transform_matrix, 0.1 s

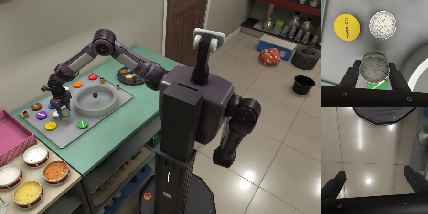R 363 -89 732, 0 0 -100, 0 100 0, 110. L -182 658 886, 0 1 -100, 99 14 0, 51. Base. Camera -797 -281 1851, 65 36 -67, 51 -86 3
right matrix: -1.000 0.000 -0.001 0.363 0.000 1.000 -0.002 -0.089 0.001 -0.002 -1.000 0.732; gripper: 0.110
left matrix: -0.142 0.990 -0.002 -0.182 0.990 0.142 0.006 0.658 0.006 -0.001 -1.000 0.886; gripper: 0.051
base: 0.000 0.000 0.000

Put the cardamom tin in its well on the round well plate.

right matrix: -1.000 0.000 -0.001 0.363 0.000 1.000 -0.001 -0.089 0.001 -0.001 -1.000 0.732
left matrix: -0.142 0.990 0.000 -0.145 0.990 0.142 0.003 0.675 0.003 0.001 -1.000 0.909; gripper: 0.043
